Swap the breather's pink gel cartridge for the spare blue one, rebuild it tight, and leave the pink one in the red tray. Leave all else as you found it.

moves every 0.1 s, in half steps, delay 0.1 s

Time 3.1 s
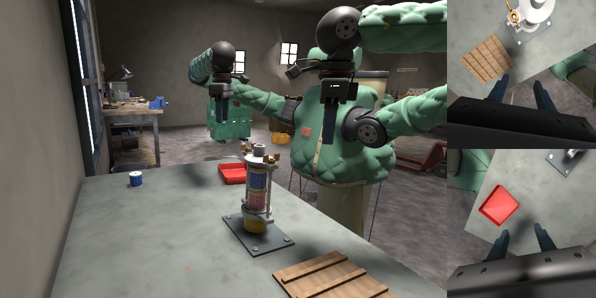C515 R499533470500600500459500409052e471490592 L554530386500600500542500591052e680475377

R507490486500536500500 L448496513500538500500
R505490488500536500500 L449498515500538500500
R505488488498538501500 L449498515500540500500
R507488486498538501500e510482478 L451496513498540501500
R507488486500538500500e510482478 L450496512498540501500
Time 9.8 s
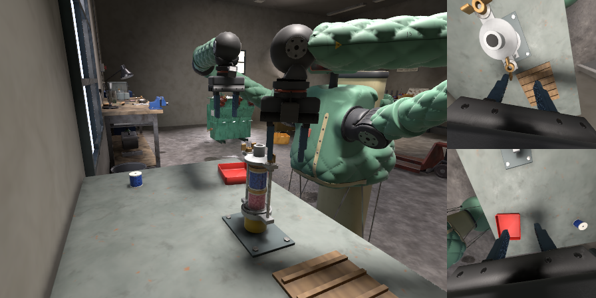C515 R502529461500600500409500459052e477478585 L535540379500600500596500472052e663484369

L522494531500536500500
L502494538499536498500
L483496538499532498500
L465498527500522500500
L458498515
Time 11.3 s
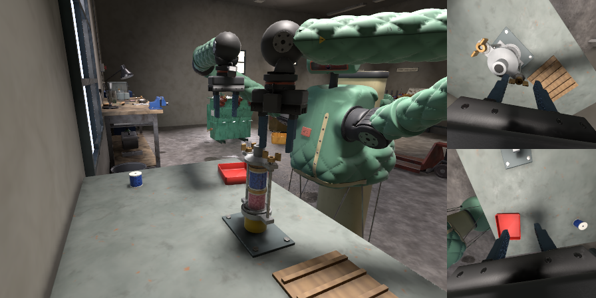C515 R502529461500600500409500459052e477478585 L528536387500600500582500443052e653479371

L496532495
L501526502
hold
L501496504
L501496504500500500485
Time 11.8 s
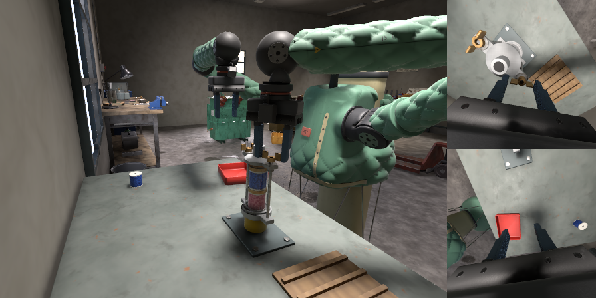C515 R502529461500600500409500459052e477478585 L527541386500600500582500443052e653481370

hold
hold
hold
hold
hold
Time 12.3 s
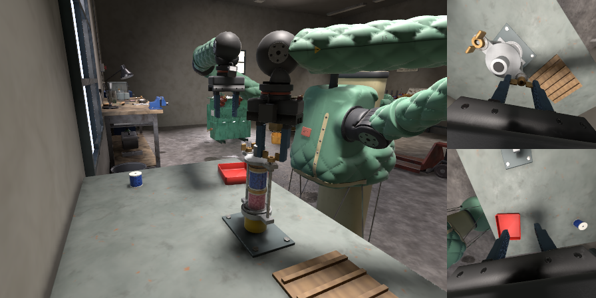C515 R502529461500600500409500459052e477478585 L527541386500600500582500443043e653481370

L500496503500494500492
L500496503500462500500
L500496503500426500500e487488506
L500496503500406500500
L500496503500402500500
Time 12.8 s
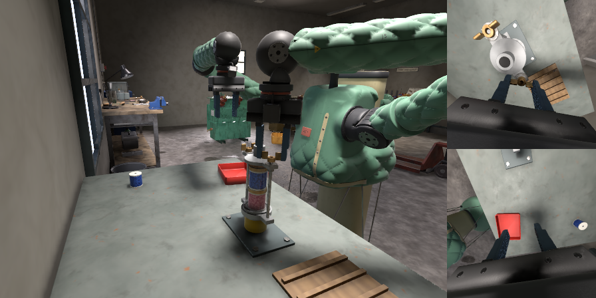C515 R502529461500600500409500459052e477478585 L527541386500600500598500482043e653478372

L500496503500400500500
L500496503500402500500
L500496503500400500500
L500494503500408500500
L500490503500440500500
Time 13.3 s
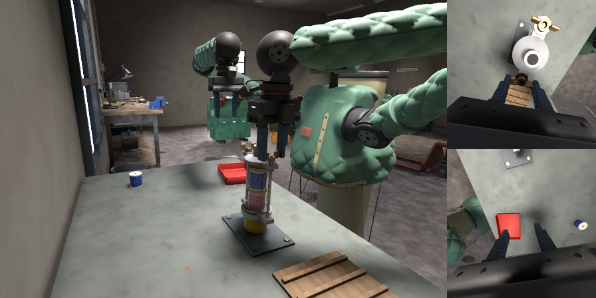C515 R502529461500600500409500459052e477478585 L527541386500600500578500563043e652469377

L500486503
L500476503
L503466503
L503458503
L501458504e489496502
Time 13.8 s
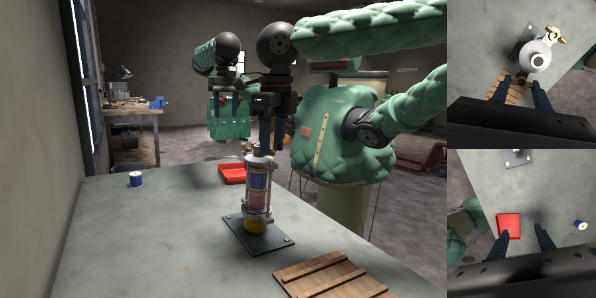C515 R502529461500600500409500459052e477478585 L527534386500600500571500571043e653467379

L501470504e486500499
hold
hold
hold
R509498477 L524496503500508500500
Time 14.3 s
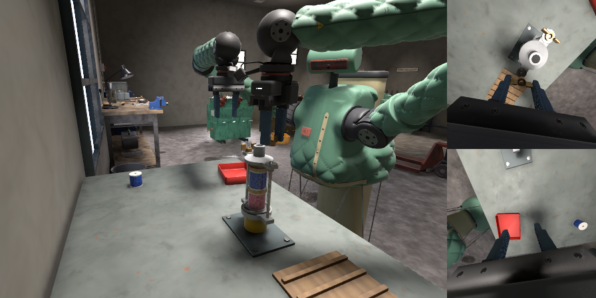C515 R502529461500600500409500459052e477478585 L527532386500600500571500570043e653466379

R515498447500498500500 L549496505498518501500
R524498415500494500500 L575498504498528501500
R528498401500494500500e520508392 L583502505500534500500
R529500393500494500500e527508384 L581510504502536499500
R526500393497494500500e531512383 L573522505500534497500
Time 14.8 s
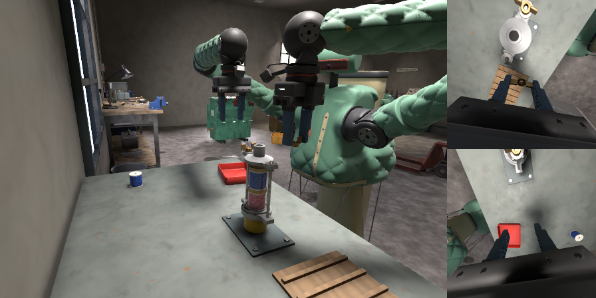C515 R508529439500600501410500456052e481478563 L544533387499600500586500551043e670476374

R525500394497494500500e532516385 L565540505499524498500
R524500397498494501500e538520385 L558560506499514498500
R526500396498494501500e544520383 L545578500
R527504400498494501500e546524391 L534594497
R520520425 L526600496
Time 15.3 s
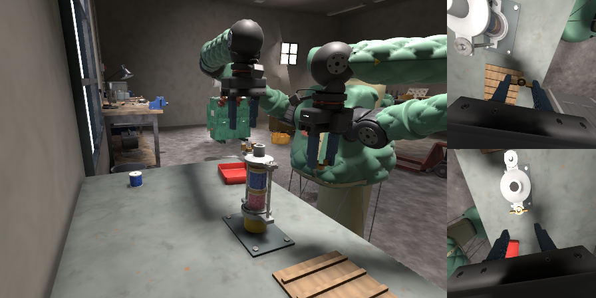C515 R514530411500600500413500451052e492481536 L557551386500600500592500540043e682491369

R513538454 L523600499
R506546482499498498500 L517602501
R502544496 L513602502e496548483
R500526503 L508600501
L506600500
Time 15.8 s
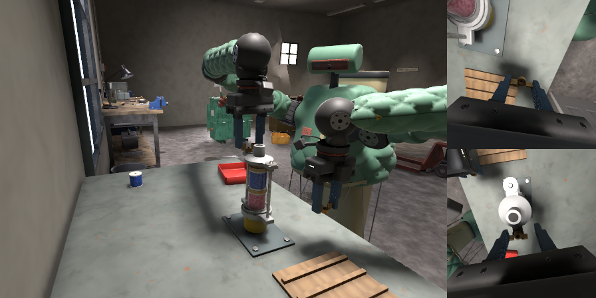C515 R516541405501600500413501450052e493487530 L561579386500600500591500540043e684503365

R503496503 L503580500
L501558502
L500538503
L500526503500500500513
hold
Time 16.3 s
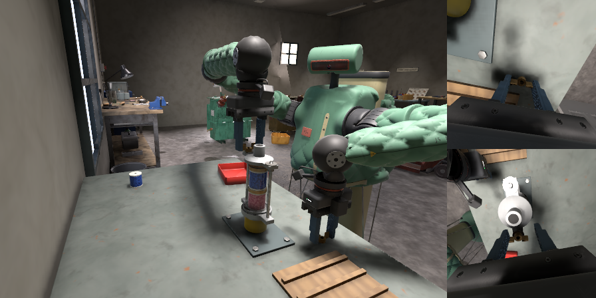C515 R516540404501600500413501450052e493487530 L561594385500600500591500540043e681505364

L503502503
hold
hold
hold
R490496528 L501468502
R475496548 L500442503500500503514
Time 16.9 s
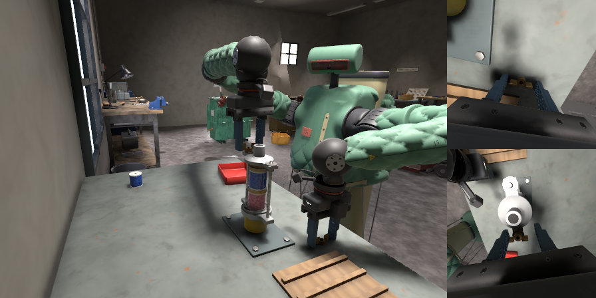C515 R516541405501600500413501450052e492486531 L561595385500600500591500540056e681505364

R457494545498502501500 L495436507501494504500
R452496521 L494450511502486509500e508506501
R455498488 L492464509506478513500e517520498
R467498465 L491474508509472519500e527532498
R492496454 L489478509508468522500e526532499
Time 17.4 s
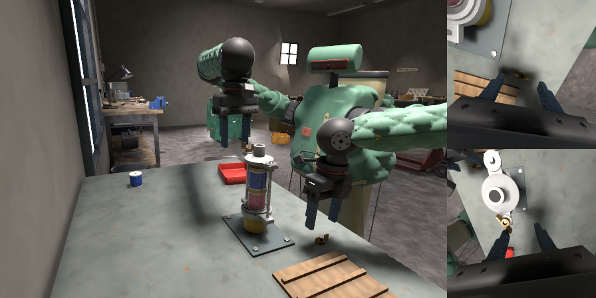C515 R506540409500600500413500451052e489488534 L560582387493600502586505551070e688508365

R515496456 L488476513508468522500e521530500
R536496471 L486474515507468520500e520530499
R547496493 L486474515507468520500e520530499
R545494519 L486476515508468522500
R537496540 L488476513508466522500
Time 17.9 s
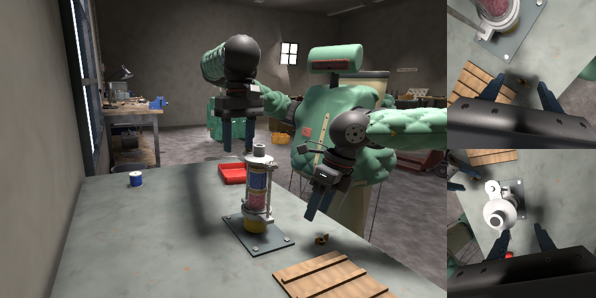C515 R512540401500600500413500451052e493487529 L556577389473596504566515574070e696517365

R513496549 L486476512508468522500
R488496550 L486474512508468522500
R465496536 L486476512508468522500
R452496515e494512502 L488476510509468519500
R455498488 L488476508509468519500
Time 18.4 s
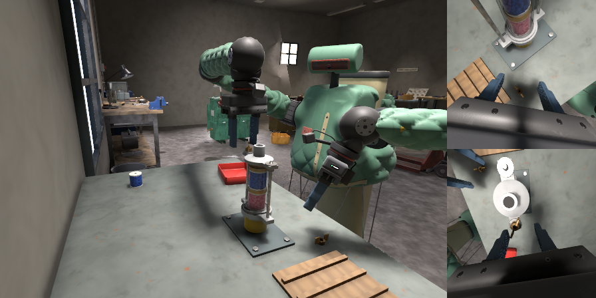C515 R510540411500600499413500451052e488486537 L553572392454589500538519591070e701525366

R467496468 L489476509508468522500
R490496455 L489476509508468522500
R515496456 L489476509507468520500
R536496471 L488474510507468520500
R549496492 L488474510508470522500
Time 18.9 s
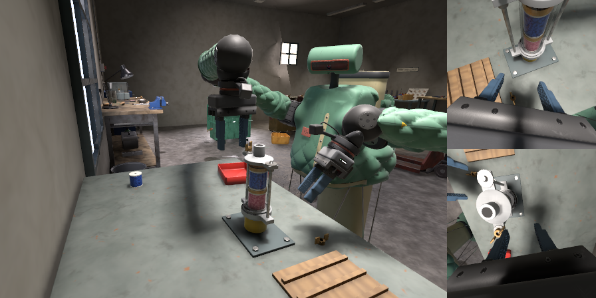C515 R507540402500600500413500450052e493488528 L549566393440579491506516598070e703529366

R547496518 L491474511508470522500
R536496538 L491472511508468522500
R512496550 L491472511507466520500
R489496552 L489474509507468520500
R465496536 L489476509507468520500
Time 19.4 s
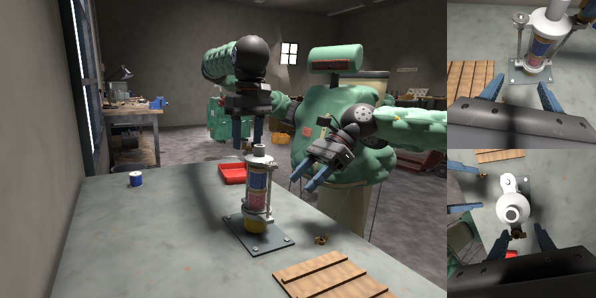C515 R514540409500600499413499451052e490486535 L546560395430567476473506596070e702527366

R452498515e493512501 L491478505507472520500
R455498488 L495484504505482512500
R467496468500502500500
R486496459500514500500
R507496465501526502500 L501496502498500501500
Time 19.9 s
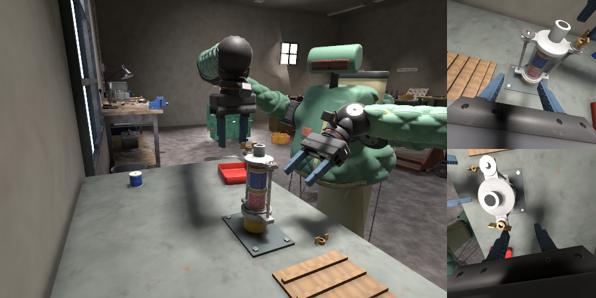C515 R504540407501600500412500452052e490488532 L545557396428562468460500592070e701524366

R527494479500536503500
R539494496498536501500
R541496517497536500500
R537498534499536498500
R526496549500536500500
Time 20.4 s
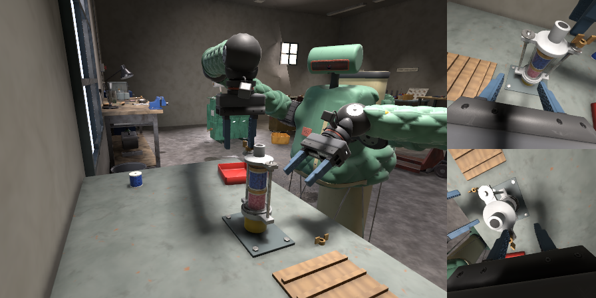C515 R512540404500600499402500481052e493484532 L545557396428561468460500592070e700523366

R509494556500536500500
R489496555500538500500e488484535
R470496547500538500500e488490529
R458496528502536499500e495496512
R457498508502536499500
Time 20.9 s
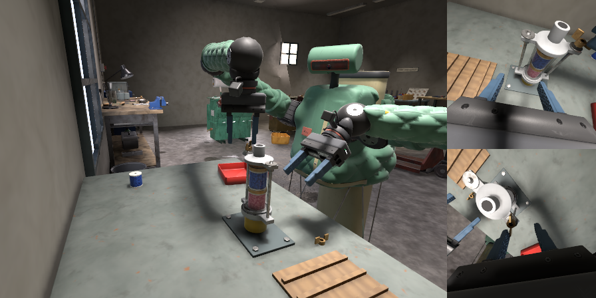C515 R510539416499600500401500514052e490478542 L545557396428561468460500592070e701523366

R465498488500536500500
R479496473498536501500
R504496468500536500500
R521496469500534500500
R538496483498522501500
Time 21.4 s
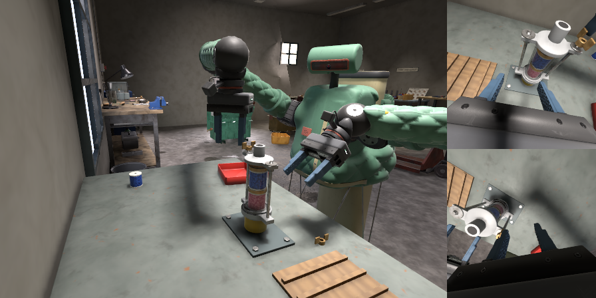C515 R505539411501600500411500545052e494477537 L545557396428561468460500592070e701524366

R546494495498508501500
R534494502 L501496504
hold
hold
hold
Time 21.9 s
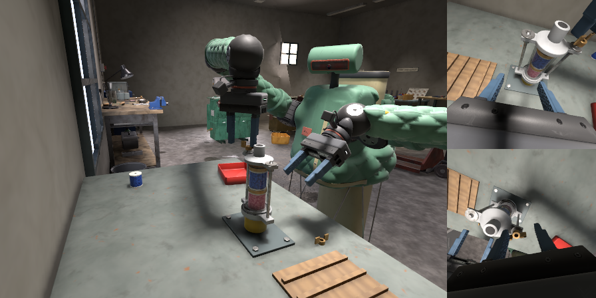C515 R512539409500600500414500550052e496475535 L545557396428561468460500592070e700523366

R510484499
R520472496
R524476503
R522492513
R513516515
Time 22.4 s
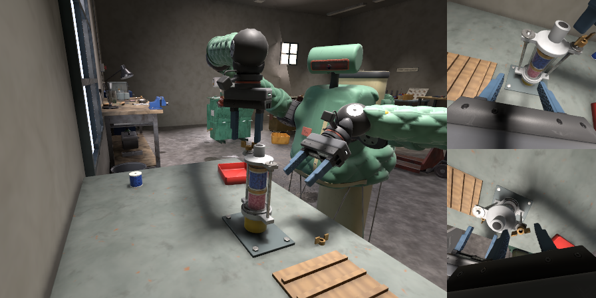C515 R516536409500600500413500550052e497473535 L545557396428561468460500592070e701524366

R505532509
R501528504
hold
hold
R503496503500500500485
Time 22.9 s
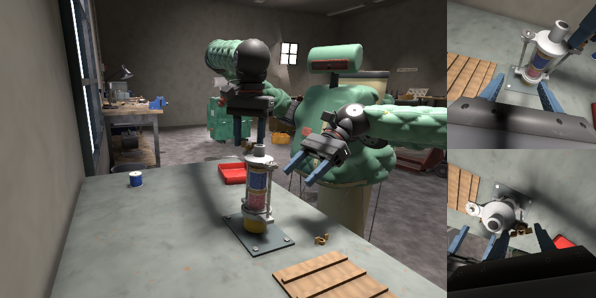C515 R516541410500600500413500550052e496475535 L545557396428561468460500592070e701524366

hold
hold
hold
R500498503500494500500
R500496503500462500492
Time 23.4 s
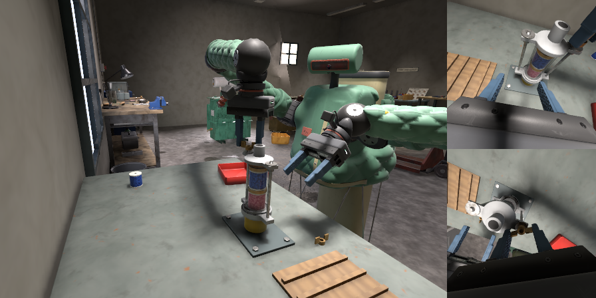C515 R517541410500600500413500550043e496475535 L545557396428561468460500592070e700523366

R500496503500426500500e487534485
R500496503500406500500
R500496503500402500500
R501496502500402500500
R501496502500402500500
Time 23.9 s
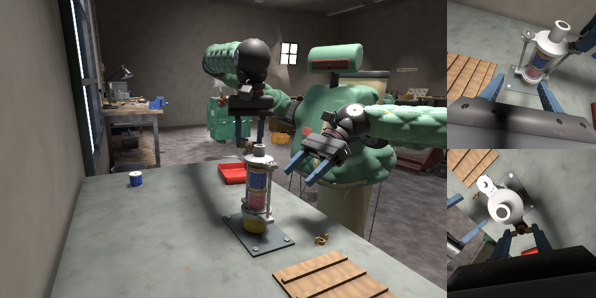C515 R516541410500600500402500483043e491484535 L545557396428561468460500592070e701523366

R501496502499404498500e490540485
R501496502499410498500
R501492504498442501500
R501486504498476501500
R503476503500496500500
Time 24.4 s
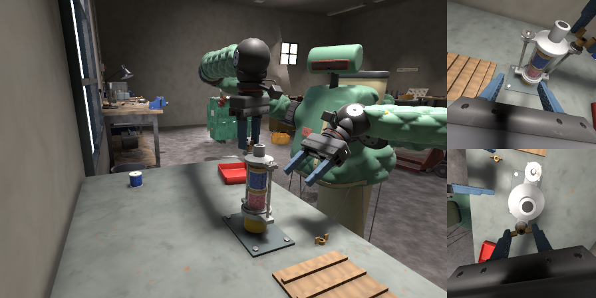C515 R516540410500600500435499424043e489489534 L545557396428561468460500592070e701524366

R501468502
R501460502
R501458504
R501470504
R500486503
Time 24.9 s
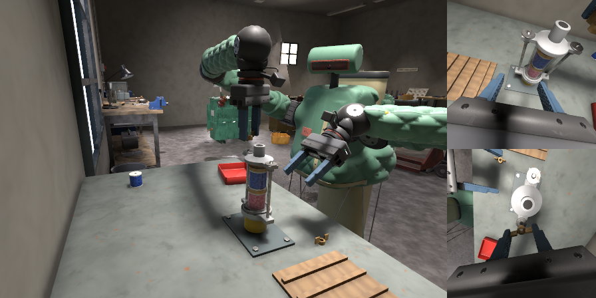C515 R517532410500600500436500423043e490485534 L545557396428561468460500592070e701524366

hold
hold
R479498516500512500500 L478498514
R454496529500524500500 L454500524e434416494
R428496542499532498500 L434500531e413396494
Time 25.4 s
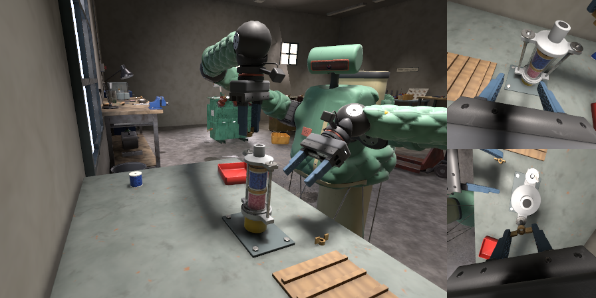C515 R514532411500600500431500427043e489485537 L542557397428561468460500592070e694514365

R422500544499536498500 L430504529502500499500e407412496
R425506544500540500500 L438502514
R432512540501538502500 L453502498
R441526538501532502500 L462500490
R442542540500524500500 L463500487
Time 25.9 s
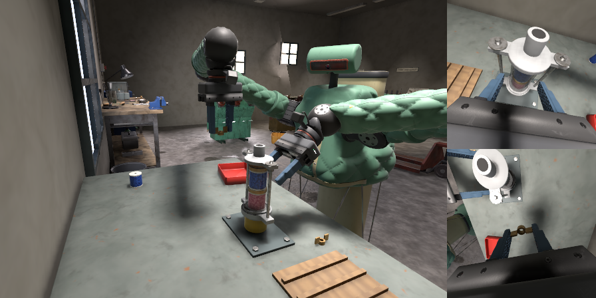C515 R495534421500600500412500453043e482486549 L527559400428562468460500591070e677499365

R446570542500512500500e471538528 L461502486
R452590539 L464502486
R464602534 L478498493
R474604531
R478606527
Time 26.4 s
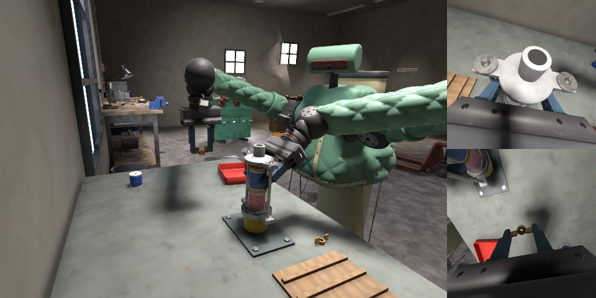C515 R482556430500600500408500460043e474497557 L519559397428562469460500592070e671495365

R483610523e479560503
R488610516e483556496
R495608510
R498592504
R501574502
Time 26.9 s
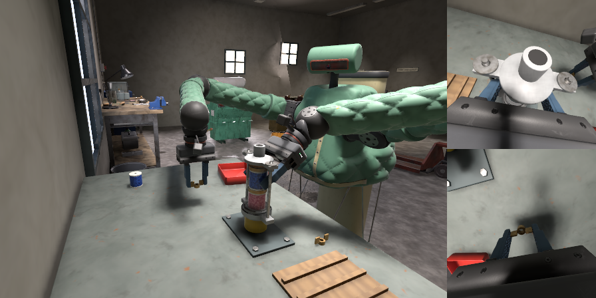C515 R479584434500600500408501460043e470510559 L519559397428562469460500592070e671495365

R501550502
R503530503498500501513
R501512504
R500502503
hold
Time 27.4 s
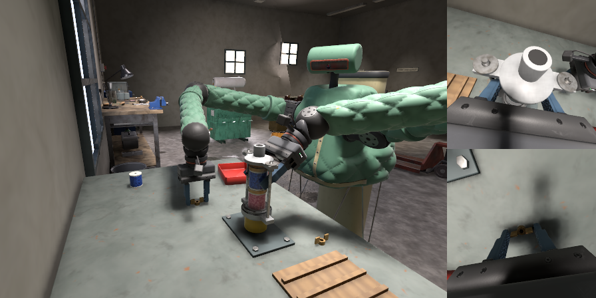C515 R479595434500600500408500460056e469514558 L519559397428562469460500592070e671495365

hold
hold
L498498501500500500484
hold
hold
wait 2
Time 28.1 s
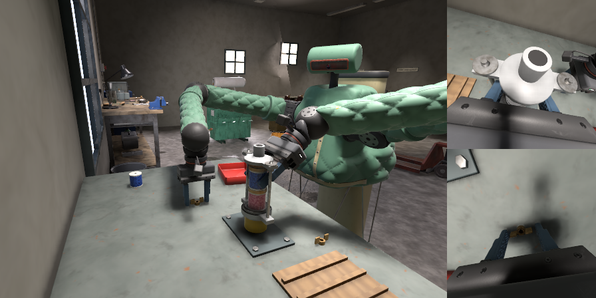C515 R479595434500600500408500460056e469514558 L518559397428562469460500592057e671495365

hold
L503490503500498500494
L503476503
L501460502
L503450503
R503482503500500500506 L503436503
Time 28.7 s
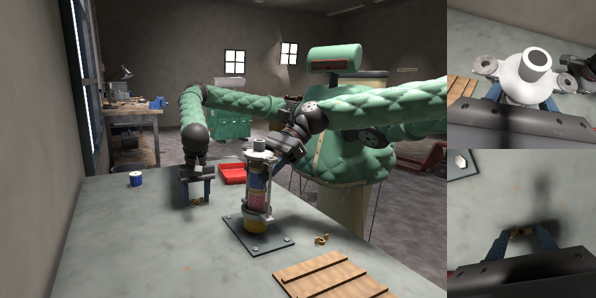C515 R479595434500600500408500460056e469514558 L519554397428562469459499591057e672492366

R501456502 L501422504e505480509
R501426502 L501410504
R500402503e512460495 L501406504
R504390499e516452494 L503402503
R511388491 L503404503
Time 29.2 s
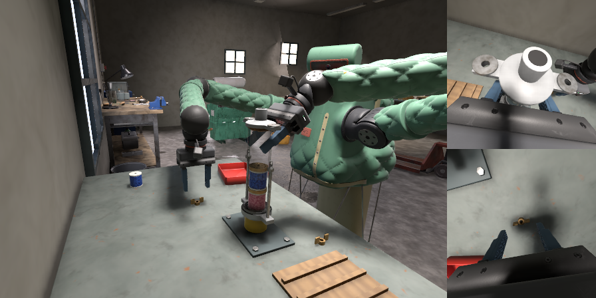C515 R479576434500600500408500460062e471504560 L519533397428562468460500591057e676486370

R520392480 L503408497
R528396471 L507412486498500501500
R534400463 L521434466
R538406459 L539466435e541550486
R546408455 L550490411e553580478
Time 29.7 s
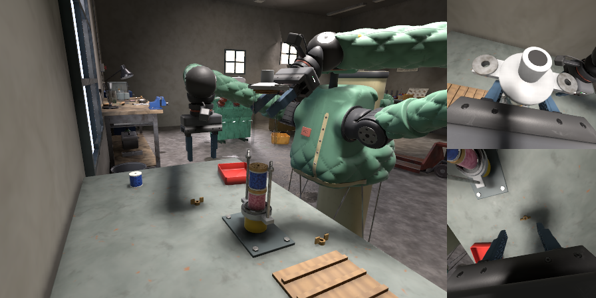C515 R486550425500600500408500460062e478493552 L523515389428562468460500592057e684486372

R555418450 L554500403500500500500e553588478
R565432447 L552500404
R573454444 L550496409
R582476442e547492420 L552496410
R591492440e550498417 L554498406
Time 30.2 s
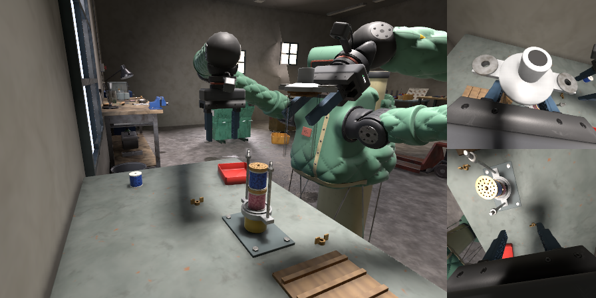C515 R503536411500600500408500460062e489485537 L536516364428562469460500592057e698508368

R589504441e548506418 L552500410
R580510446 L547500417
R562516462 L538496430
R537528481 L529494448
R513528497 L519494470
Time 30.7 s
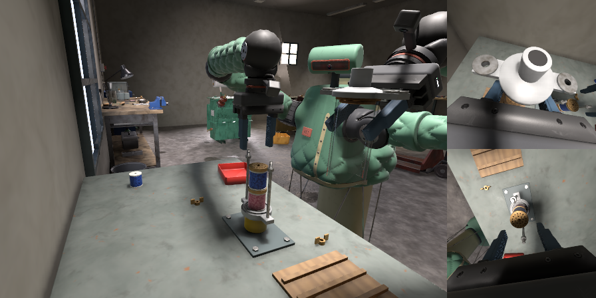C515 R522540398500600500408500460062e497486524 L547517343428562469460500592057e705525367

R501514502
hold
hold
L503496503
hold
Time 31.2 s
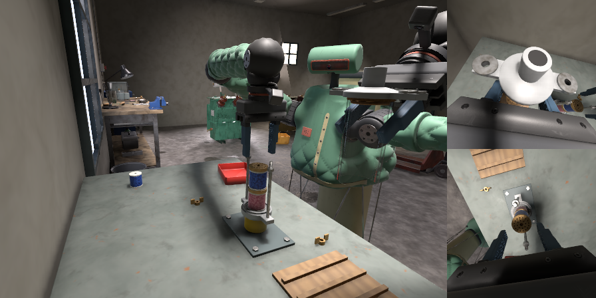C515 R522542398500600500408500460062e497487523 L548517341428562468460500592057e706526368

hold
R498496504
L500494506
hold
hold
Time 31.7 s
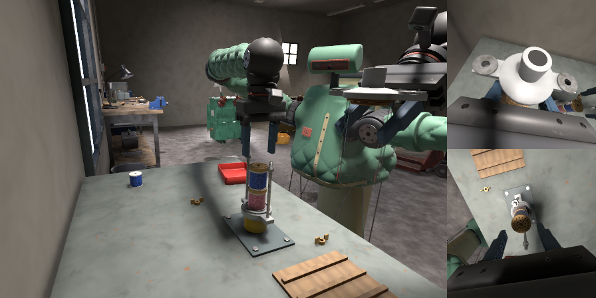C515 R521542398500600500408500460062e497487523 L548517342428562468460500592057e706526367

hold
R503520503
R501546504
R501568504
R501572504
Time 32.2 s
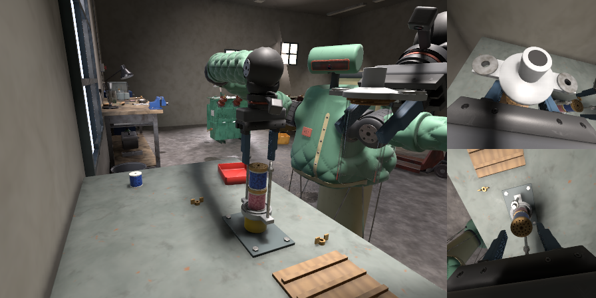C515 R522553398500600500408500460062e495491523 L548517342428562468460500592057e706526367

R503566503
R501548502
R503540503
R501534504
R500520503
